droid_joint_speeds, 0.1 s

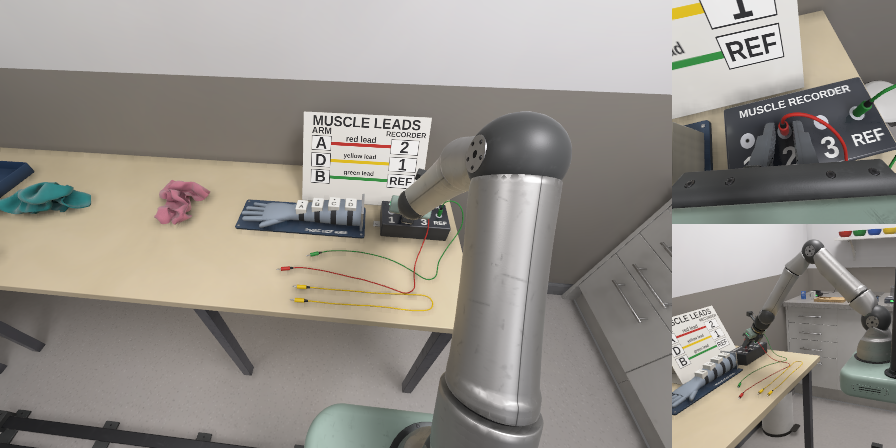R joints 5 39 9 109 53 -16 -47, 681 -1 82, 67 -11 -74, -17 -99 0, 21. Torso joints 506. Base. Head 6 47. Camera 12 158 717, 68 7 -73, 10 -99 0

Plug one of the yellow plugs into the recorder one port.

[-0.05, -0.31, -0.03, 0.28, 0.07, 0.02, 0.01, 0.81, 0.001, 0.000, 0.000, 0.00, 0.00, 0.00]
